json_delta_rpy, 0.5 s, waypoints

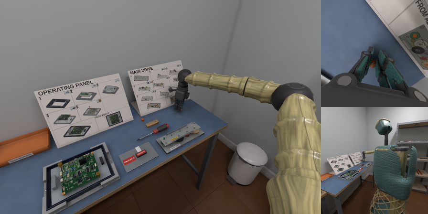R 847 -412 32, 8 7 -99, 67 -74 0, 17. Base. Head -20 35. Camera 133 -30 606, 77 -27 -58, -33 -94 0

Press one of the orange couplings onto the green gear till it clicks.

{"arm": {"position": {"x": -2.9, "y": -6.2, "z": 5.7}, "rotation": {"roll": 10.8, "pitch": -11.3, "yaw": -14.6}, "grip": 0.00}}
